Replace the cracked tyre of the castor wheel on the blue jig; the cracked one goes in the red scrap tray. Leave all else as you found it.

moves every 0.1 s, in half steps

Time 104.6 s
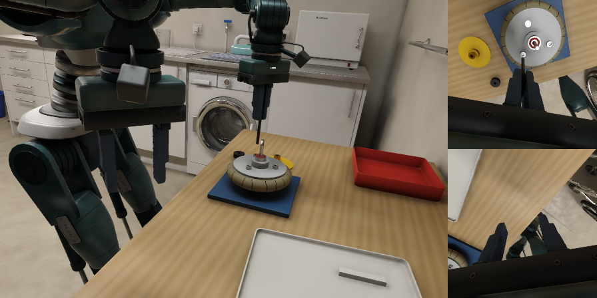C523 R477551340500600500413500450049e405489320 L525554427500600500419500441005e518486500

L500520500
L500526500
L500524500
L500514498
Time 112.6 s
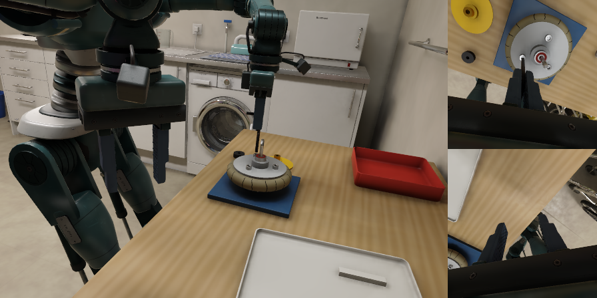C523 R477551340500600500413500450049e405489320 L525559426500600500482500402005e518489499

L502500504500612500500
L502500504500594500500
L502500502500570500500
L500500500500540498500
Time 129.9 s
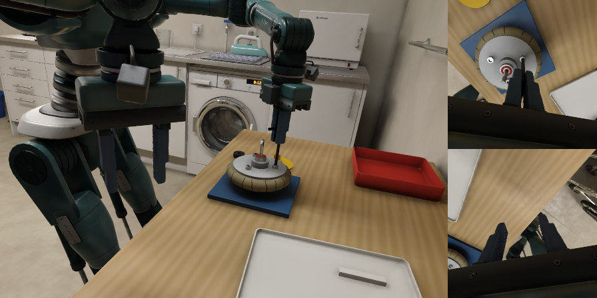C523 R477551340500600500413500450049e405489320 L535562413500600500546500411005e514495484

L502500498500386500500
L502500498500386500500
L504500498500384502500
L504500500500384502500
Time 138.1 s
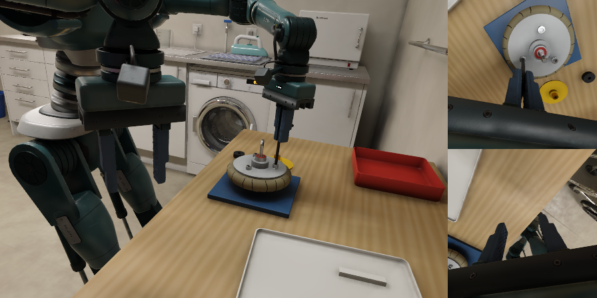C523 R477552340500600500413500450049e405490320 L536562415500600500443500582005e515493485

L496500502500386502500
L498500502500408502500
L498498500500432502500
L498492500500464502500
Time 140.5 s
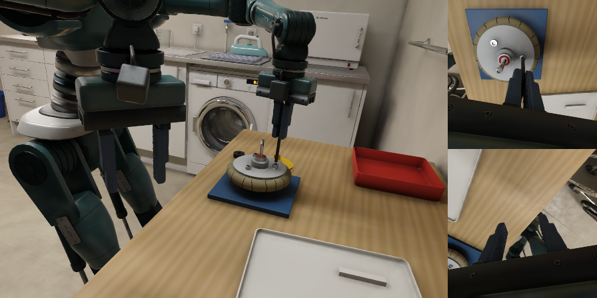C523 R477552340500600500413500450049e405490320 L535559413500600500577500436005e514494484

L499500504498616498500
L499500504498614500500
L499500504500614500500
L500500504500616500500
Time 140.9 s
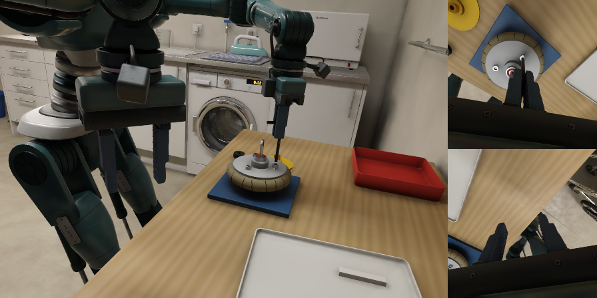C523 R477552340500600500413500450049e405490320 L535559414500600500511500401005e515495486

L500500504500612500500
L500500502500592498500
L500500502500570498500
L502500502500542500500
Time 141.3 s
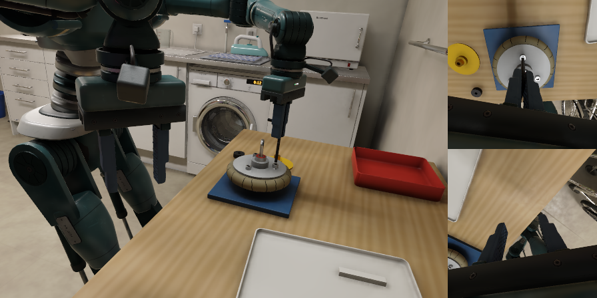C523 R477552340500600500413500450049e405490320 L535559415500600500436500423005e515495486

L502500500500518500500
L500500500
hold
hold
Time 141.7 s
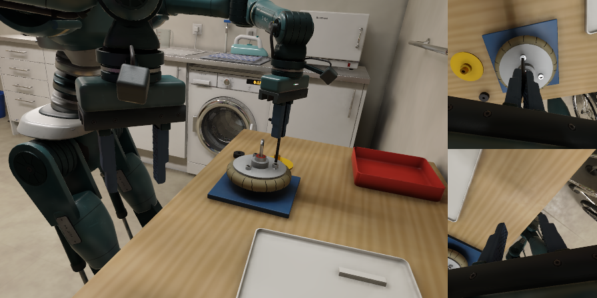C523 R477552340500600500413500450049e405490320 L535559415500600500430500429005e515495486

L500502500
L500506500
L500510500
L500510500
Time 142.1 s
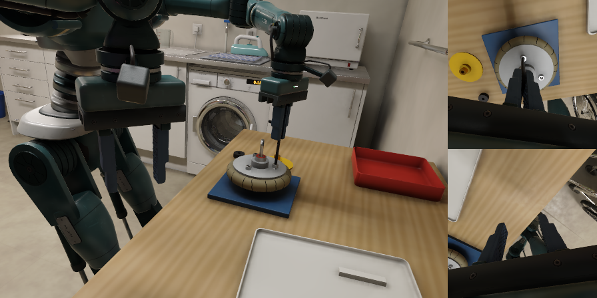C523 R477552340500600500413500450049e405490320 L535561415500600500430500429005e515496486

L500506500
hold
hold
L500500500500474500500
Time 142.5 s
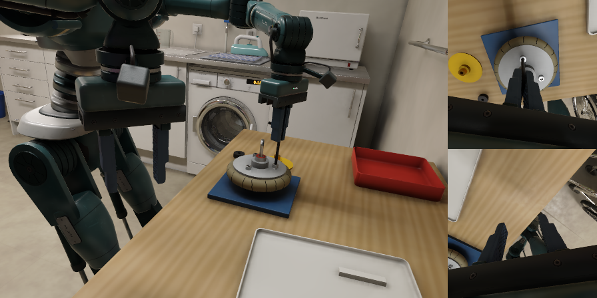C523 R477552340500600500413500450049e405490320 L535561415500600500432500427005e515496486

L500500498500444502500
L500500498502416502500
L498500496502394500500
L498500496502386500500
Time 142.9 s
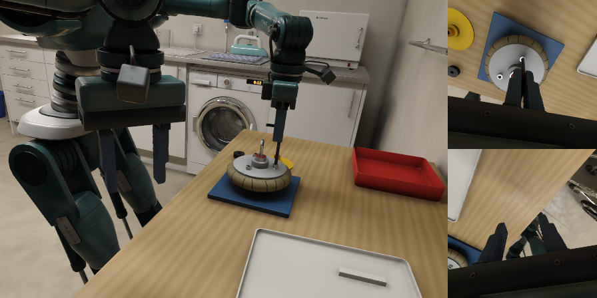C523 R477552340500600500413500450049e405490320 L535561414501600500493500400005e515496486

L500500496500386502500
L501500496500384502500e498492496
L502500498500384502500
L502500498500384500500
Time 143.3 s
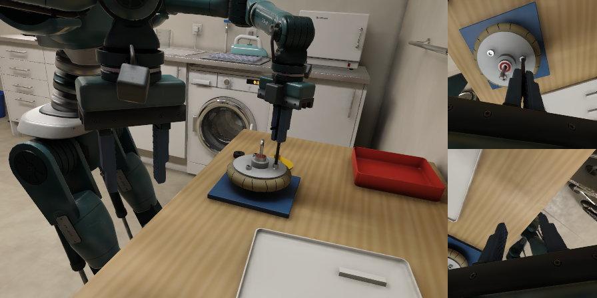C523 R477552340500600500413500450049e405489320 L535561413500600500572500430005e514495484

L502500498500384500500
L502500498500386502500
L504500500500384502500
L504500500502384502500
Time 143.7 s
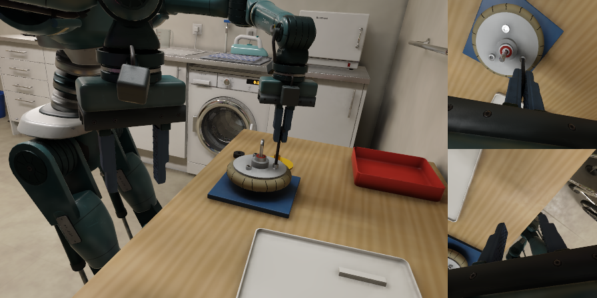C523 R477552340500600500413500450049e405489320 L536561413500600500599500511005e514495484

L502500502502386502500
L502500502500386500500
L502500502500384500500
L502500504500384502500
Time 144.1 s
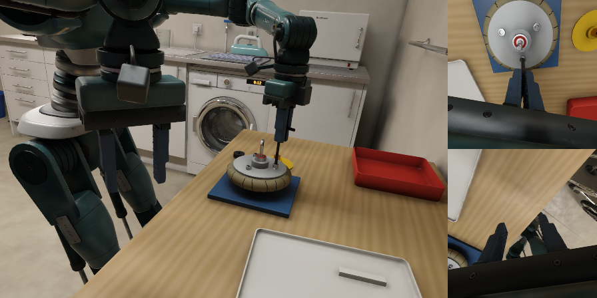C523 R477551340500600500413500450049e405489320 L536561413500600500565500576005e514494484

L500500504500384502500
L500500504502384502500
L500500504502384502500
L499500504500384502500
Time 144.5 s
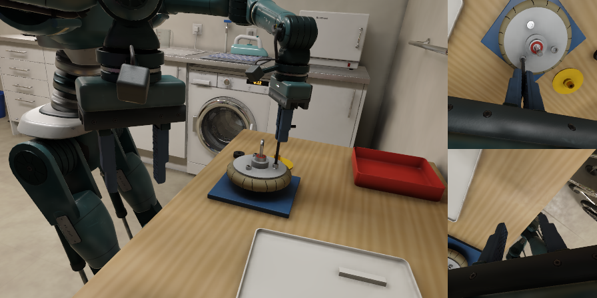C523 R477552340500600500413500450049e405489320 L537561414500600500472500596005e515494484

L499500504500384500500
L496500502500384502500
L496500502500388502500
L496500502500406502500
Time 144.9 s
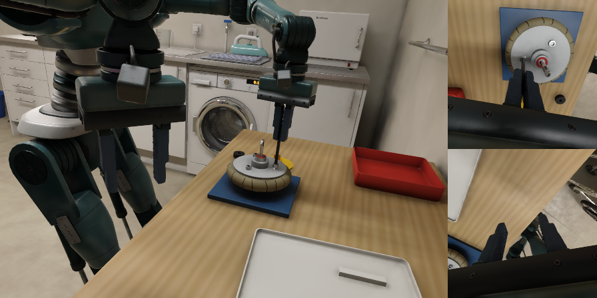C523 R477552340500600500413500450049e405489320 L536561415500600500410501543005e515493486

L498500500500432502500
L498494500500466502500
L500488500500498500500
L502486500500526500500
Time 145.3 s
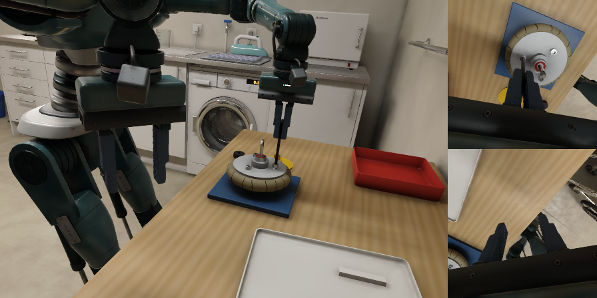C523 R477552340500600500413500450049e405489320 L536560415500600500404500527005e515492486

L502492500500548500500
L502498498500578500500
L502500498500602498500
L501500496500614498500
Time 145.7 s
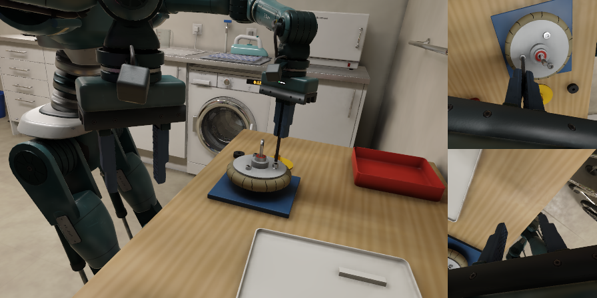C523 R477552340500600500413500450049e405489320 L536559415500600500438500579005e515492485

L501500496500614498500
L501500496500614500500
L502500498498616500500
L500500498498616500500
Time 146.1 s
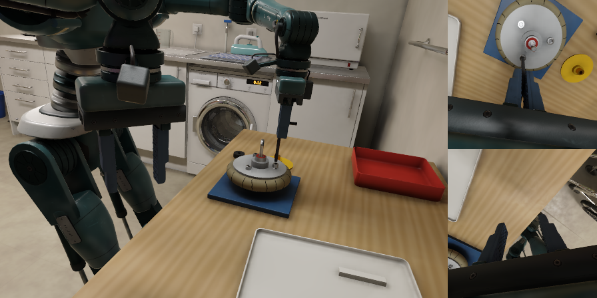C523 R477552340500600500413500450049e405489320 L537559414500600500510500600005e515493485

L500500496500614498500
L498500496500614498500
L496500497498614500500
L496500499498616500500
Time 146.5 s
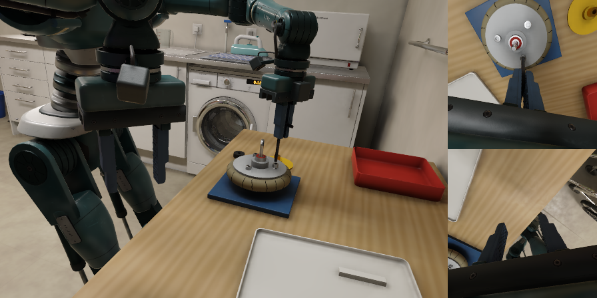C523 R477552340500600500413500450049e405489320 L536559413500600500588500548005e514494484

L498500498500616498500
L498500500500616498500
L496500500500616500500
L496500500500614500500
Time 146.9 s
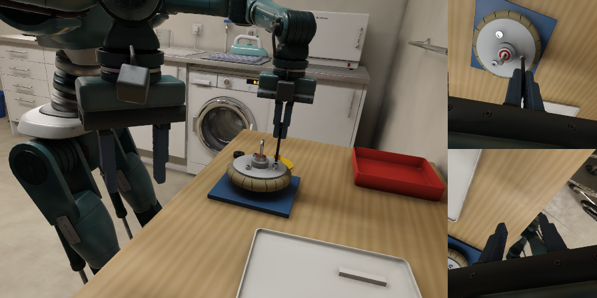C523 R477552340500600500413500450049e405489320 L535559413500600500593500463005e514494484

L496500500498614500500
L496500502498616500500
L499500504500616498500
L499500504500614498500
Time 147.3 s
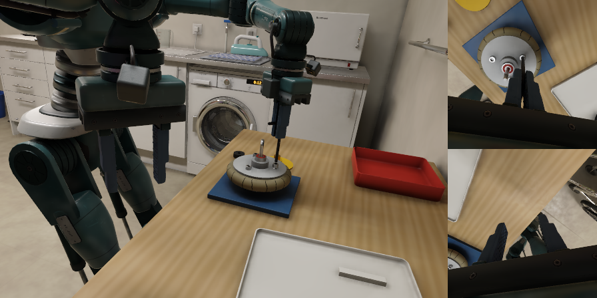C523 R477552340500600500413500450049e405489320 L535559414500600500531500405005e515495485

L499498504500614500500
L500498504500614500500
L500500504500612500500
L500500504500594500500
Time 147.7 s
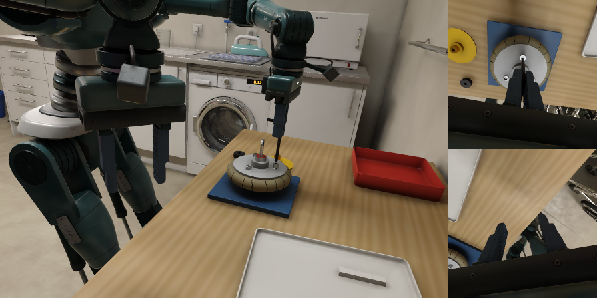C523 R477552340500600500413500450049e405489320 L535559414500600500450500413005e515495486

L502500502500570498500
L502500502500542498500
L500500500500518500500
L500500500
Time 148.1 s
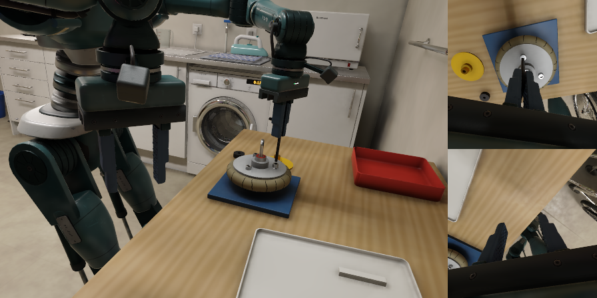C523 R477552340500600500413500450049e405489320 L535559415500600500429500429005e515495486

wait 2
L500502500
L500506500
L500510500
L500512500
